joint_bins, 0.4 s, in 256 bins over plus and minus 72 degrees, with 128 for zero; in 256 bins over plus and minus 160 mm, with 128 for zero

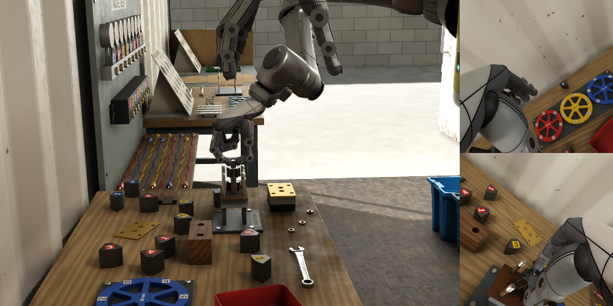R joints 81 67 -116 133 19 -61 113, 549 -211 991, 0 0 -100, 100 1 0, 0, tips 18 40 122, 19 62 123, 7 47 71, -11 45 63. L joints 86 102 -68 122 -92 67 -136, 499 342 1265, 0 0 -100, -100 0 0, 104, tips 9 10 133, 25 -112 135, 6 -113 135, -11 -113 131. Torso joints 832. Base. Camera 571 1071 1349, -1 -97 -25, -100 2 -2

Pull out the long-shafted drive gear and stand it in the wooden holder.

141 130 130 134 143 126 124 0 128 128 128 128 128 128 128 128 126 128 129 127 128 128 128 128 128 128 128 255 128 128 128 128 128 128 128 128 128 128 128 128 130 128 128 128
